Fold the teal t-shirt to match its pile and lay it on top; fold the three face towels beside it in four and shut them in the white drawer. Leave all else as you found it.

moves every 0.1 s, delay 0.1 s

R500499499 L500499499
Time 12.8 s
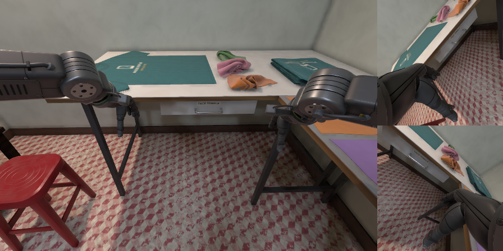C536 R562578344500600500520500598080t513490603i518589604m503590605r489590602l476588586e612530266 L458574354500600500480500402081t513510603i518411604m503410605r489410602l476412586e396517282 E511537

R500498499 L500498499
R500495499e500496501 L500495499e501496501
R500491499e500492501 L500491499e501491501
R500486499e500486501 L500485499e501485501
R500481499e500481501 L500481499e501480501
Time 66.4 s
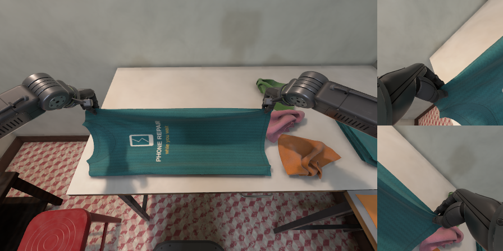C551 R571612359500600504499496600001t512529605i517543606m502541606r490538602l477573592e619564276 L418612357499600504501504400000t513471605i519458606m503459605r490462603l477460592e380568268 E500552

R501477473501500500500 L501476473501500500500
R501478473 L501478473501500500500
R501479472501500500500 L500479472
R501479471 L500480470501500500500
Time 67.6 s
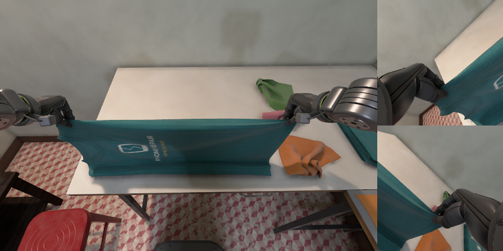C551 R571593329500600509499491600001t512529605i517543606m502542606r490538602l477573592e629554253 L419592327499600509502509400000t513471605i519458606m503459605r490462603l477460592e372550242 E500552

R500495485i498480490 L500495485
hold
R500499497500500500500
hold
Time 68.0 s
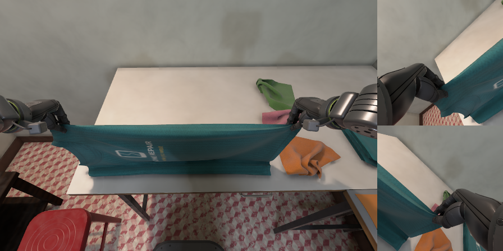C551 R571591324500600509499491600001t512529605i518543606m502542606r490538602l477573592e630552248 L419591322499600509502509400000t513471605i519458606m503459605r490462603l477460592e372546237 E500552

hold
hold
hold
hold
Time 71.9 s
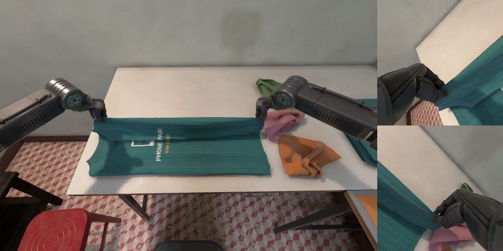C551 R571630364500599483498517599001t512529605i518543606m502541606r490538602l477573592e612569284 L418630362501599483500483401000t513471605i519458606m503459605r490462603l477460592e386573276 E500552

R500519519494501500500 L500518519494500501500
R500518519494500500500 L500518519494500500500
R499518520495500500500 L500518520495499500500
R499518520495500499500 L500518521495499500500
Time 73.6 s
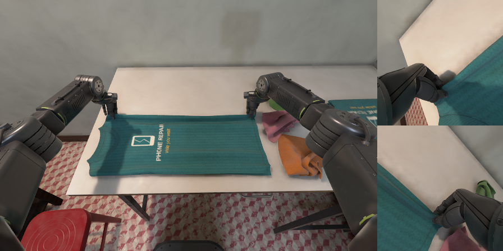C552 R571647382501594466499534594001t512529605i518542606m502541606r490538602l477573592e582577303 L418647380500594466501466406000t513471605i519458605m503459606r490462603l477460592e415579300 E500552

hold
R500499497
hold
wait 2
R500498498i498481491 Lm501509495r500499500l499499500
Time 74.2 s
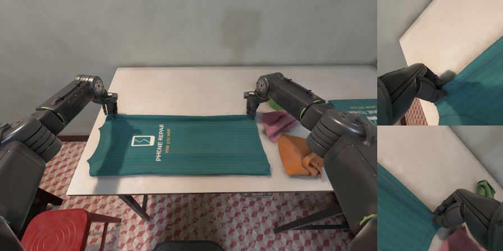C552 R571647382501594466499534594001t512529605i518542606m502541606r490538602l477573592e582577303 L418646380500594466501466406000t513471605i519458605m503459606r490462603l477460592e415579300 E500552

Rt503522491i499492497m501500498r498509502 Lt502479491i498508496m500499498r499493501l497492502
R500498499501500500500t501496499i500514502m500515501r497524503l500502499 L501498498501500500500t500504499i500486501m500485501r498478502l496477503
R500498499t500478499i500528500m500529501r499530501 Lt500523500i500474501m500470501r499467500l500470500
R500497499t500473499i499528499m501529499r501529499l501502499 L500498499t500529500i499473500m501475500r500475499l503476498
R499497499501500501500m501518498r502516498l501502499 L500498499501500500500t500522500i499482499m501485499r502488498l503486497
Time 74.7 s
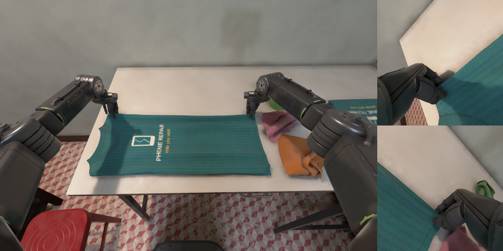C552 R571646382501594466499534594018t513524605i518554608m502556607r487558605l476573592e582577303 L418646380500594467501467406018t513475605i518446607m503444607r488441605l473439595e414579300 E500552

R499497499502500501500t500491499i500510498r501506498 Lt500509499i499490498m500492498r501494499l502492498
R500498499t500498500r501502499l499504499 L500498498i500496499m500496499l501497499
R500498499l499504499 L500498498501500500500l500498500
R500498499501500500500r500501500 L500497499502499499500
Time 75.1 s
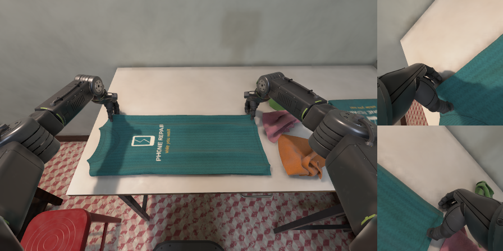C552 R570646382500595468499532595057t513504604i517574605m503574605r489574602l478573592e583577303 L418646380500595467501467405057t513496604i517426605m503427605r489427603l477424591e414579300 E500552

R500498499
R500498499501500500500 Lt500499500
hold
hold
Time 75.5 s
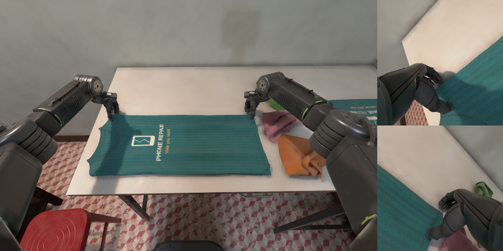C552 R570646383500595469499531595057t513504604i517575605m503574605r489575602l477576591e584577303 L418646381501595469501469405057t513496604i518426605m504426605r489426603l477425592e413579299 E500552

hold
R500489497504500500500 L499489498503500501500
R500478496507500500500e524489492 L498479497507501501500e478493490
R500467494511501500500 L498468494511501501500
R498463491513502500500 L500463492513502500500
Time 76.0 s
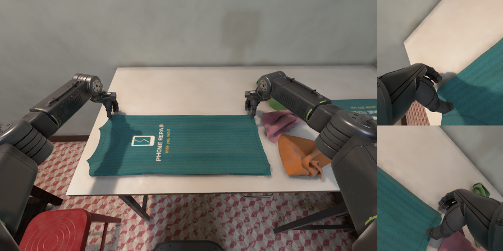C552 R570643382500596472499528596057t513504604i517575605m503574605r489575602l477576591e588575301 L418643381500596472501472404057t513495604i518426605m504426605r489426603l477425592e410578297 E500552

R495463487514505500500 L503463490514505500500
R489467484514508500500 L507467490513508499500
R483473479513512500500 L513472488512513499500
R478478476511515499500 L517477487511516498500
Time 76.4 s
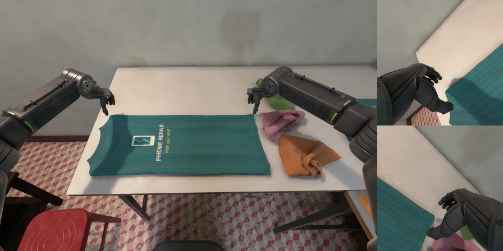C551 R569631380500599488504512599057t513504604i517575605m503574605r489575602l477576591e600571295 L418631379499599487497487401057t513495604i518426605m504426605r489426603l477425592e398575289 E500552

R478485477509516499500 L518485488509516498500
R481491480506514500500 L516492490506514498500
R488496487504509500500 L511496493504509499500
hold
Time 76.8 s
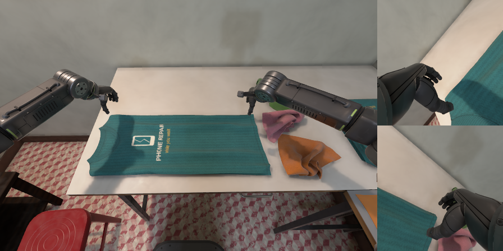C551 R562625373500600499521500598057t513504604i517575605m503574605r489575602l477576591e604570291 L424625376499600499479498402057t513495604i518426605m504426605r489426603l477425592e392575284 E500552

hold
hold
R500499499 L500499499
hold
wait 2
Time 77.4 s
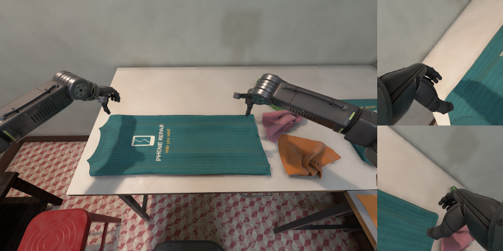C551 R560625372500600501524499597057t513504604i517575605m503574605r489575602l477576591e604571291 L425625375500600500475500403057t513495604i518426605m504426605r489426603l477425592e391575283 E500552

R500500500
L500500500
hold
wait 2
B500501499
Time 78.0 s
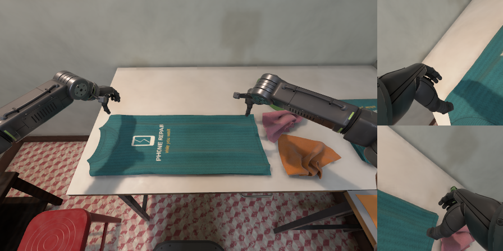C551 R560625372500600501524499597057t513504604i517575605m503574605r489575602l477576591e604571291 L425625375500600500475500403057t513495604i518426605m504426605r489426603l477425592e392575283 E500552

B499509491
B498523477
B497538463
B496547454
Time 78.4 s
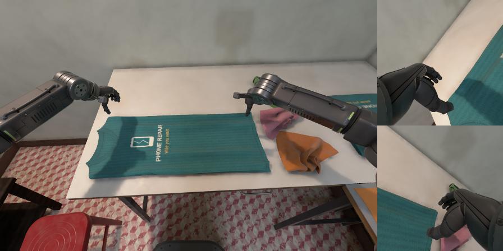C552 R559626372500600501524499597057t513504604i517575605m503574605r489575602l477576591e603571293 L424625375499600500475500403057t513495604i518426605m504426605r489426603l477425592e391575281 E500552

B496548453
B497542459
B498530470
L505498500 B499514485
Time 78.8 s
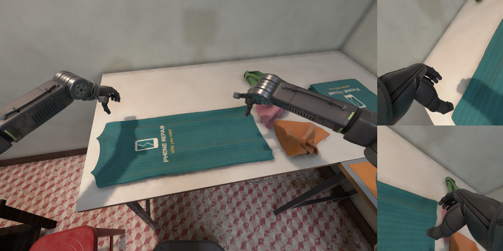C551 R561625372501600501524499597057t513504604i517575605m503574605r489575602l477576591e607571293 L426626376500600500475501403057t513495604i518426605m504426605r489426603l477425592e395575283 E500552

hold
hold
hold
hold
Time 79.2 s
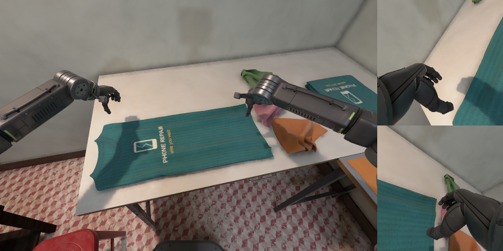C551 R560625372500600501524499597057t513504604i517575605m503574605r489575602l477576591e604571291 L425625375499600500475500403057t513495604i518426605m504426605r489426603l477425592e391575283 E500552

hold
hold
hold
hold
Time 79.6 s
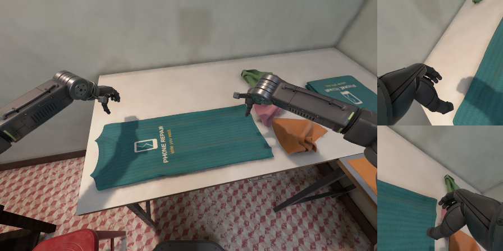C551 R561625372500600501524499597057t513504604i517575605m503574605r489575602l477576591e605571291 L425625375500600500475500403057t513495604i518426605m504426605r489426603l477425592e392575283 E500552

R494498495500502500500t500498500i500502500m500503500r500502500l500502499 L507498499500504500500t500502500i500497500m500497500r500497500l500497499
R485497490500503500500 L514497499500508500500
R474496484500506500500m500502500 L524496500500514500500t500502500i500498500l500497499
R466496480500508500500e486499512 L532495500500519500500
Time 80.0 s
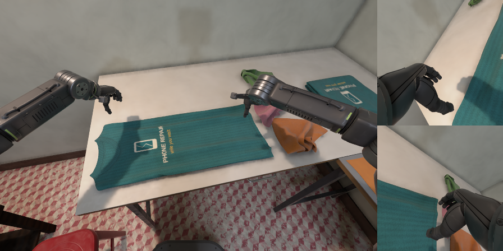C551 R557625370500600501527499596061t513503604i517576605m503576605r489576602l477576591e604571292 L428625375500600500470500405061t513497604i518424605m503424605r489423603l477423591e392575284 E500552

R462495477500510500500e482492517 L536494501500521500500
R461495476499511500500e480481521 L537495501500522500500
R461496475499512501500e475466526 L537496501500521500500
R462497475499513501500e468454529 L536497500500521500500
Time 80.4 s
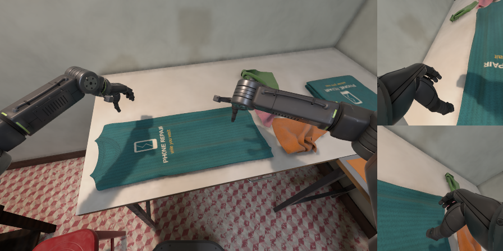C551 R544623363500600501538499593061t513502604i517576605m503576605r489577602l477575592e599569296 L440623376500600500448500415062t513497604i518424605m503423605r489423603l477422591e396575288 E500552

R465497475499513500500e461448529 L535497501500520500500
R467498475500514500500 L535497500500519500500
R469498475500514499500e451453522 L534498500500518500500
R470498476499514500500e448457518 L534498500500517499500
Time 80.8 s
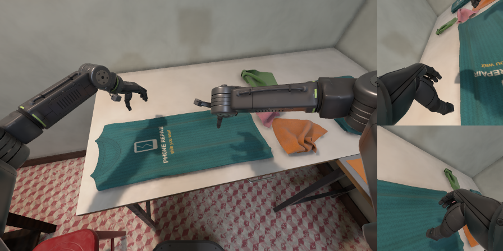C551 R532623355499600501551500586061t513502604i517576605m503576605r489577602l477575592e588554305 L452623376499600500429500429062t513497604i518424605m503423605r489423603l477422591e402576293 E500552

R472498476499515500500e446462514 L533498500500516499500
R472498476499515500500e447471510 L532498501500516500500
R473500475500516500500e448477507 L531500501500515500500
R474502475500516500500e450482504 L531502501500514500500
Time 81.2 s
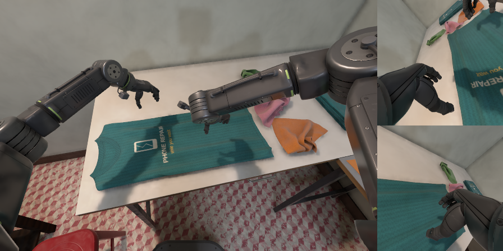C551 R522623347500600500565500576061t513502604i517576605m503576605r489577602l477575592e571540311 L463623377500600500417500444062t513497604i518424605m503423605r489423603l477422591e410577298 E500552

R475505475500517500500e452488502 L531506500500513500500
R475508475500517500500e453493500 L530509500500513500500
R476513475499518500500e454500499 L529513500501513500500
R477516475499519500500e456505498 L528516500501512500500
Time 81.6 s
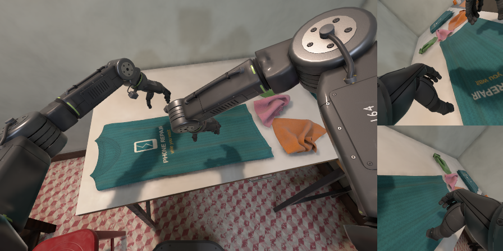C551 R513625339500600501579500561061t513502604i517576605m503576605r489577602l477575592e555535312 L473625378500600499409500458062t513497604i518424605m503423605r489423603l477422591e418577302 E500552

R479520475499519500500e460512498 L528519500501511500500
R480522474500520500500e462515497 L527522500500510500500
R481524474500520500500e466520497 L527524500500510500500
R483525475500520500500e469521496 L525525500500509500500
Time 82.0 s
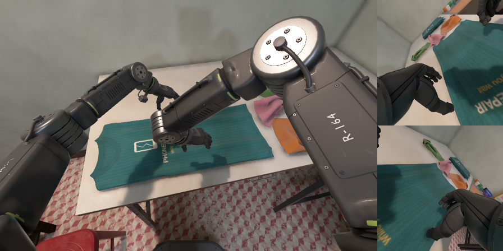C551 R506632331500600500591500541061t513502604i517576605m503576605r489577602l477575592e541537311 L482632378500600500404500470062t513497604i518424605m503423605r489423603l477422591e429579306 E500552

R486522479500518500500e475520496 L521522500500508500500
R490518483500514500500e477511494 L516517499
R494511489500509500500e484505495 L510510498501503501500
hold
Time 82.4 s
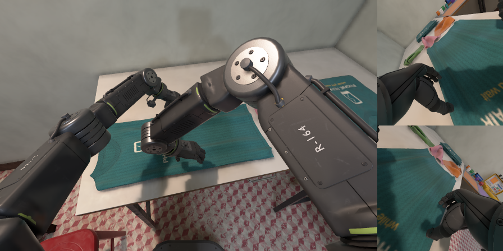C552 R501639324500600500597500522061t513502604i517576605m503576605r489577602l477575592e531543309 L488639379500600499402500479062t513497604i518424605m503423605r489423603l477422591e441580307 E500552

hold
L501499498500500500500
hold
hold
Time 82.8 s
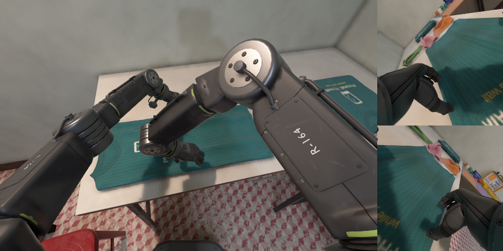C551 R501640323500600500598500520061t513502604i517576605m503576605r489577602l477575592e528543309 L489640379500600500402500479062t513497604i518424605m503423605r489423603l477422591e443581308 E500552

hold
R501507499500497501500e503508502 L500506498
R500514499500495501500e507519504 L500513498
R501519499500494501500e507526505 L500519498
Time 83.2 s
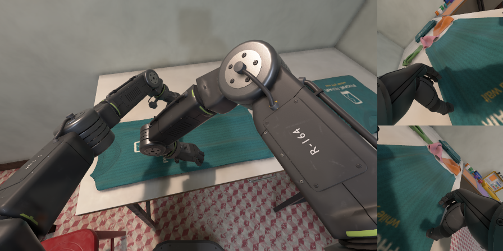C551 R501641323500600500598500522061t513502604i517576605m503576605r489577602l477575592e529544309 L489641379500600500402500479062t513497604i518424605m503423605r489423603l477422591e444581308 E500552

R501520500500495500500e506525503 L500519498e518500500
R501514500500496500500e503517501 L501513498e523497501
Re502508500 L500506498
hold
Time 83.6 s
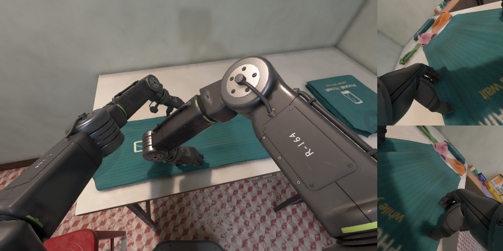C552 R500647323500600500596500527061t513502604i517576605m503576605r489577602l477575592e530551310 L489647379500600500402500479062t513497604i518424605m503423605r489423603l477422591e449581308 E500552

hold
hold
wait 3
R501501498 L500499497
R501502498 L500500497
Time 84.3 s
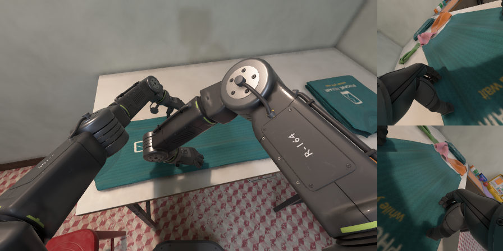C552 R501648324500600500596500528061t513502604i517576605m503576605r489577602l477575592e531552310 L489648379500600500402500479062t513497604i518424605m503423605r489423603l477422591e452580308 E500552

R500503499 L500501497
R500503499 L501501497
L501501496
R501502499 L501501496
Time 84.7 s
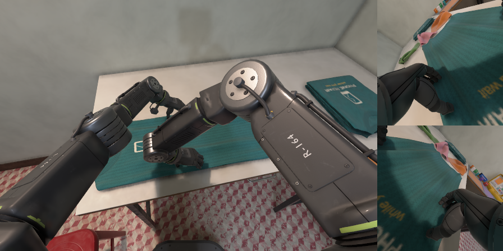C551 R500649323500600500596500528061t513502604i517576605m503576605r489577602l477575592e530553310 L489649379500600500402500479062t513497604i518424605m503423605r489423603l477422591e454580308 E500552

R501503499 L500501495
L500501496
R500502499
hold
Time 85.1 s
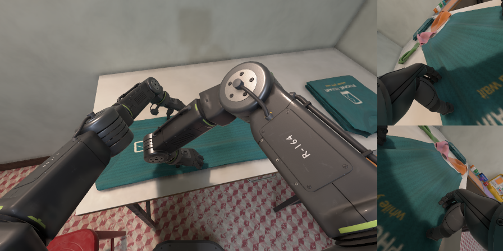C551 R501649324500600500596500528061t513502604i517576605m503576605r489577602l477575592e530554310 L489649379500600500402500479062t513498604i518424605m503423605r489423603l477422591e455580308 E500552

hold
Lm500501501
hold
Ri500500501m501500501
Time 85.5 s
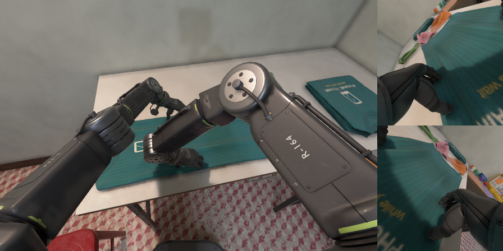C551 R500649324500600500596500528062t513502604i517577605m503577605r489577602l477575592e530554310 L489649379500600500402500479062t512498604i517424605m503423605r489423603l477422591e456580308 E500552

hold
Rt500505500i500495500m500496500r500496500l499497500 Lt500495500i500505500m500504500r500503500l500504501
Rt500506500i500497499m500495500r500495500l499496500 L500501497t500494500i500506500m500505500r500504500l500505501
R501502499t500506500m500495500r500495500l500497500 Lm500505500l500505501
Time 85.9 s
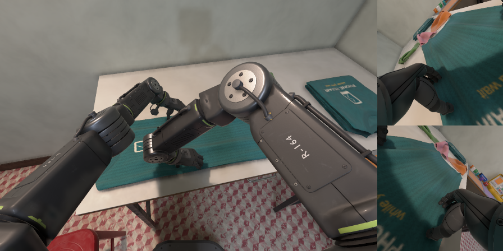C551 R501649324500600500596500528060t513503604i517576606m503576605r489576602l477574592e530554310 L489649379500600500402500479060t512497604i517425605m503424605r489424603l477423591e456580308 E500552

R500502499t500506500i500495500m500495500r500495500l500500499 L500501496t500495500i500506500m500505500r500504500l500505500
Rt500506500i500494500m500495500r500495500l499502498 Lt500495500i500506500m500505500r500504500l500505500
R500502499i500494500m500495500r500495500 Lt500495500m500505500r500504500l500504500
Rt500505500i500494500m500495500r500495500l499506498 Lt500495500i500505500m500505500r500505500l500504500
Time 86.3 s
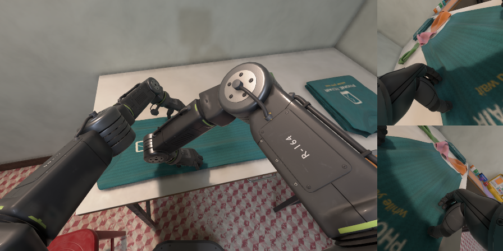C551 R501649324500600500596500528050t513508604i517571605m503571605r489569602l478569593e530554310 L489649379500600500402500479050t512492604i517431605m503430605r489429603l477431592e456579308 E500552

Rt500505500m500495500r500495500 L500502497t500495500i500505500m500505500r500505500l500505500
Rt500505500i500495500r500495500 Li500505500m500505500r500505500
R500503499t500505500i500495500m500496500r500495500 Lt501495500i500505500m500505500r500506499l500504500
Ri500495500m500496500r500495500 L499501497i500505500m500505500r500506499l500505500
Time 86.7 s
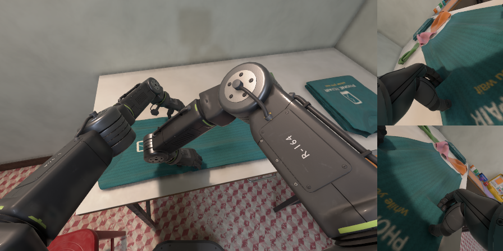C551 R501649324500600500596500528042t513511604i518566605m503566605r489563602l476575591e530554310 L489649379500600500402500479041t512489604i517435605m503435605r489435603l477436592e456579309 E500552

Rt500504500i500495500m500496500r500495500 Lt501495500i500505500m500505500r500505500l500505500
R500502499t500505500m500496500r500495500 Lt500495500i500505500m500504500r500505500l500505500
Ri500496500m500496501r500494500 L499502497t500495500i500505500m500504500r500505500l500505500
Ri500496500m500496501r500494500 Lt500495500i500505500m500504500r500505500l500505500
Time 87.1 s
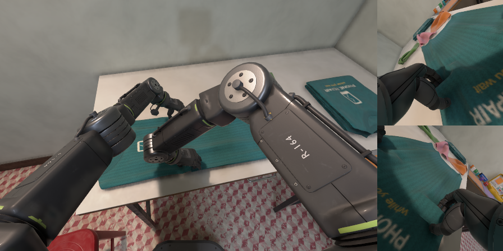C551 R500649324500600500596500528035t512514604i518562605m503561605r489557602l476575591e530554310 L489649379500600500402500479033t512486604i517440605m503441605r489442602l477442592e456579309 E500552

Rt500505500i500496500m500496500r500494500 Lt500495500i500505500m500504500r500505500l500505500
Ri500496500m500495500r500494500 Lt500494500i500505500m500504500r500505500l500505500
Rt500505500i500496500m500495500r500494500 Lt500494500i500505500m500504500r500505500l500505500
Rt500505500i500496500m500496500r500494499 Lt501493500i500505500m500504500r500505500l500506500
